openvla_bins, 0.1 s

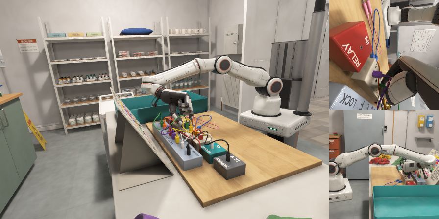R 99 67 836, 19 80 -56, 98 -15 12, 0, tips 19 54 175, 22 83 177, 10 64 89, -14 61 79, -31 59 72. Base. Camera 388, -6 -96 -29

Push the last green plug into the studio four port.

128 127 128 128 128 128 0 128 128 128 128 128 128 128 128 128 128 128 128 128 128 128 128 128 128
